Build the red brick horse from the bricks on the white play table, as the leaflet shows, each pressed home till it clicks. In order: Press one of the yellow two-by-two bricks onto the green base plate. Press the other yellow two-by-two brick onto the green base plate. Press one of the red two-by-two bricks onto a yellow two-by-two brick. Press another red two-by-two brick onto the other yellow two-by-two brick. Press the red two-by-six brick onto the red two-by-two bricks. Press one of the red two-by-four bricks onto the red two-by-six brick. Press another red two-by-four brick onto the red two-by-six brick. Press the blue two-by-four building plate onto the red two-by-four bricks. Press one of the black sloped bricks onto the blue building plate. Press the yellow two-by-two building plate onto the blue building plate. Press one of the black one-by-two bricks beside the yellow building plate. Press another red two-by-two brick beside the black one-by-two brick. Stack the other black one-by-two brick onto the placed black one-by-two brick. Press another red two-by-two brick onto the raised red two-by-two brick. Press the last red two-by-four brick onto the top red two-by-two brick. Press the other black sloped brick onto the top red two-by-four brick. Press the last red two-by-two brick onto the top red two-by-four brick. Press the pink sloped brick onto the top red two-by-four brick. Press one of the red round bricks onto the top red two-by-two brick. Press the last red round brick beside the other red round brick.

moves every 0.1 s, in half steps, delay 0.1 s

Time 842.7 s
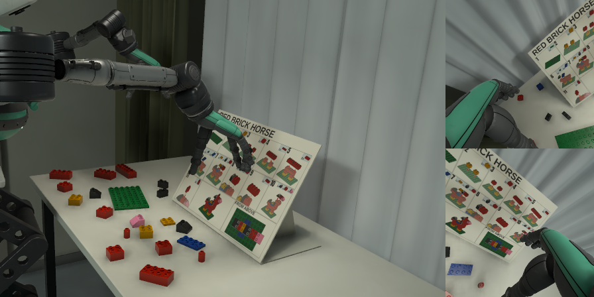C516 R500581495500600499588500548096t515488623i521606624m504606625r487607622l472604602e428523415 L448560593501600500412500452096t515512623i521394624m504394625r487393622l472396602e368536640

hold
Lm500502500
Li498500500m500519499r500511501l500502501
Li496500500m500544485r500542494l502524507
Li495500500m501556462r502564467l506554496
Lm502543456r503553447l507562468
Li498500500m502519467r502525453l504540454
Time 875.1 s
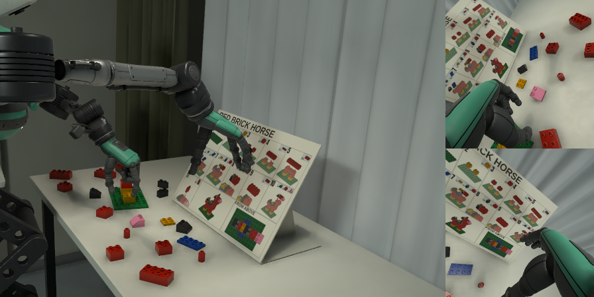C516 R500581495500600499588500548096t515488623i521606624m504606625r487607622l472604602e428524415 L440617539499600501405499530027t514482624i515424626m506456574r490459566l479461559e377576621

L515502374498566498500e567494439
L515504374498564498500e568490431
L515506374498564500500
L516508378498560500500
L515512391498546498500
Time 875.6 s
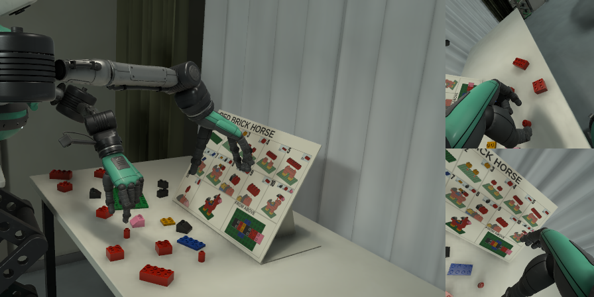C516 R500581495500600499588500548096t515488623i521606624m504606625r487607622l472604602e428524415 L444618508499600501434499575027t514482624i515424626m506456574r490459566l479461559e392573606

L512516410498528498500
L506520440498514498500
L504522469
L502514489
L500504498498500500500
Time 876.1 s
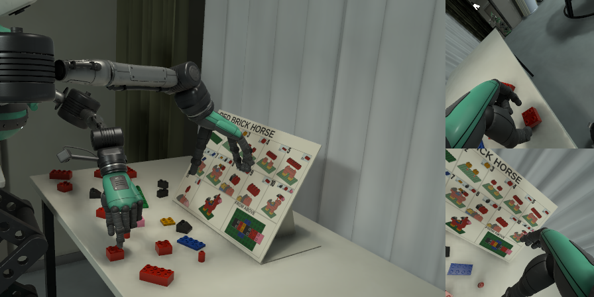C516 R500581495500600499588500548096t515488623i521606624m504606625r487607622l472604602e428524415 L446623491500600501449499586027t514482624i515424626m506456574r490459566l479461559e399573588

L500500500
hold
hold
hold
L500516500
L498530500t500498501i500504500
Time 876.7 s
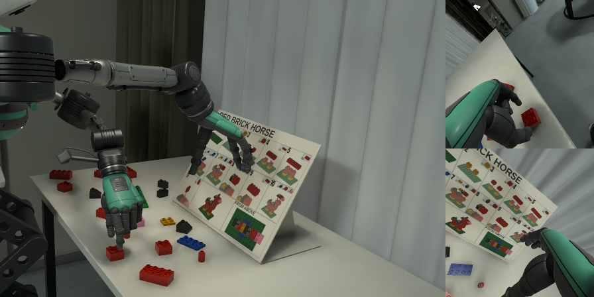C516 R500581495500600499588500548096t515488623i521606624m504606625r487607622l472604602e428524415 L446623490500600500449500586027t514482624i515424626m506456574r490459566l479461559e399574588

L498534500t500495501i500506500
L498528500t500495500i500506500e489518496
L500518500t500494500i500506500e487520495
L500508500t500494500i500506500e489518496
Li500506500e493510497
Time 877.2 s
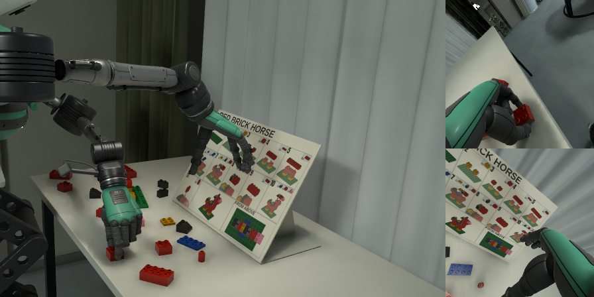C516 R500581495500600499588500548096t515488623i521606624m504606625r487607622l472604602e428524415 L446630491500600500449500586018t515476625i515431626m506456574r490459566l479461559e396578587

Lt500498499i500503499
Lt501493498i501508498m500500499r500500499l500500499
Lt502487496i502514496m500500497r500500497l501500498
L500498502t502483495i503516495l501500497
L498486509m500500497r500500497
L496474519500498500500t501484496i502516495m500500497r500500497l501500497
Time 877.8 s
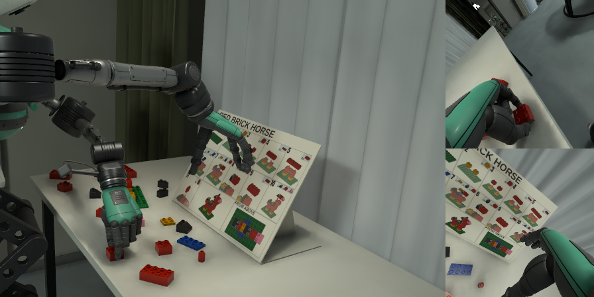C516 R500581495500600499588500548096t515488623i521606624m504606625r487607622l472604602e428524415 L446631491500600500449500586015t515474624i515433625m506456572r490459564l479461557e396579586

L493466548500488500500m500500497
L491466577500476500500m500500497r500500497l500500498
L488470594500460500500m500500497r500500497l500500498
L487476598500446500500
L487482598500438500500m500500497r500499497l500499498
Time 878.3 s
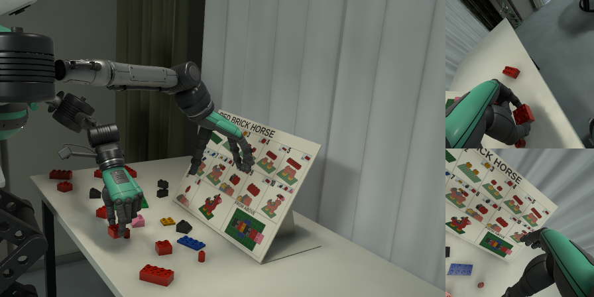C516 R500581495500600499588500548096t515488623i521606624m504606625r487607622l472604602e428524415 L444623506500600500435500576015t515474624i515433625m506456567r490460560l479461554e391579600

L487484598500436502500e450510555
L488486600500436502500e453508548
L490488600500438500500m500499498r499499499l500499499e453508542
L490492600500438500500e454508536
L488492600502436500500e455506531
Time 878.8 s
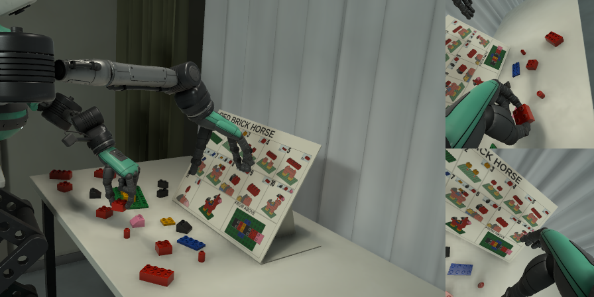C516 R500581495500600499588500548096t515488623i521606624m504606625r487607622l472604602e428524415 L441618532501600498404501528015t515474624i515433625m507456564r490459557l479460552e377582615

L488494600502436502500e458504525
L489496598500440502500r500499499l500499499e462502524
L494502591500454500500
L496508580502468500500
L499512557502482502500
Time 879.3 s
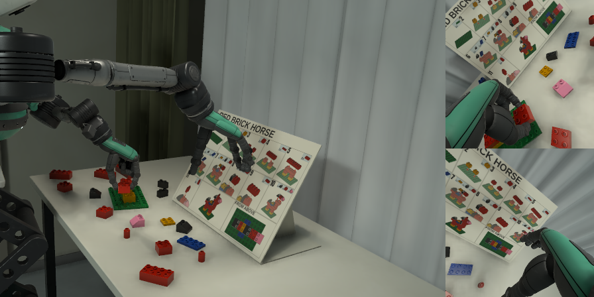C516 R500581495500600499588500548096t515488623i521606624m504606625r487607622l472604602e428524415 L438617561502600498404501473015t515474624i515433625m507455563r490457556l478458551e363583625

L500514533
L501510514
hold
hold
hold
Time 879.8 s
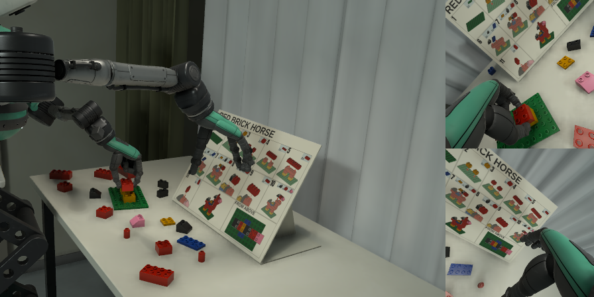C516 R500581495500600499588500548096t515488623i521606624m504606625r487607622l472604602e428524415 L438619567501600499405501468015t515474624i515433625m507455563r490457556l478458550e360582626

hold
L503510505
L507518513500498502500
L504518511
L504510507
L501506504
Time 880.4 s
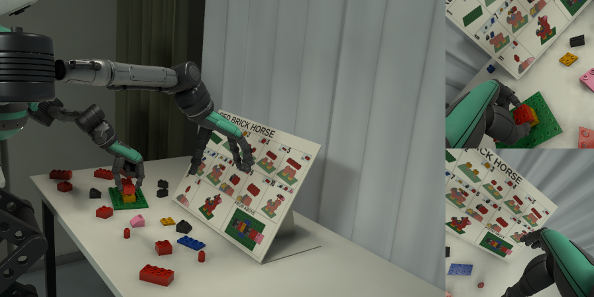C516 R500581495500600499588500548096t515488623i521606624m504606625r487607622l472604602e428524415 L439623569500600499405500467015t515474624i515433625m507455563r490457556l478458550e360582626

L500506502
hold
hold
L500504500t501481495i503519495
L500510500t502476492i504523492
L500516500t502475492i504524492
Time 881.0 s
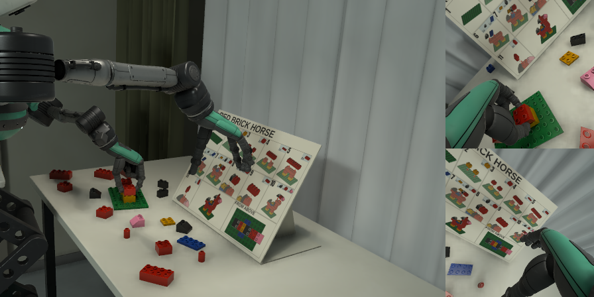C516 R500581495500600499588500548096t515488623i521606624m504606625r487607622l472604602e428524415 L440624570500600499405500468015t514474624i515434625m507455563r490457556l478458550e359583626

L498522500
L498522502
hold
hold
L500508500t501487497i502512497
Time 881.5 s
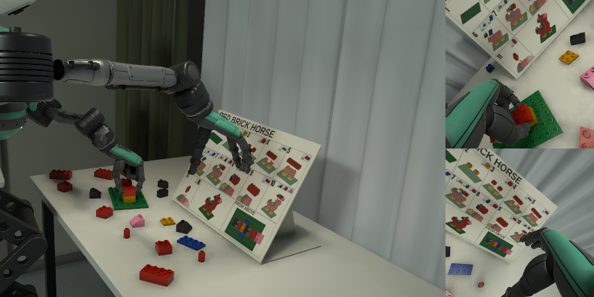C516 R500581495500600499588500548096t515488623i521606624m504606625r487607622l472604602e428524415 L440625569501600499405501467015t514474624i515434625m507455563r490457556l478458550e359583626

L500500500t500499500i500501500
Lt500501500i500499500
Lt500502500i500499500
L500500500t500501500i500498500
L500498500t500502500i500497500
L500492500t500507500i500491500m500501504r500501504l500501503e503492505
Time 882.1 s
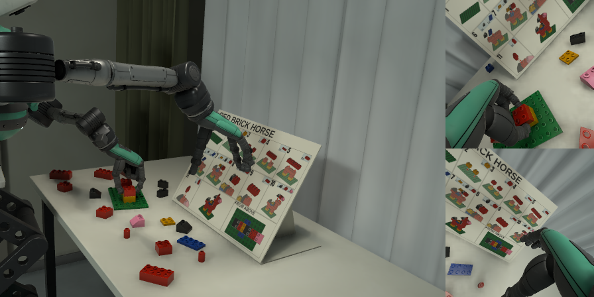C516 R500581495500600499588500548096t515488623i521606624m504606625r487607622l472604602e428524415 L440624569500600499405500467019t514477624i515431625m507455563r490457556l478458550e359583626

L500484502t501507500i500493500m500502507
L498474509t501504500m500501509r500502507l501502506
L494468522l501501503
L489468555500496500500m500499504r500500504
L481468588500490500500m500500502r500500502l500500502
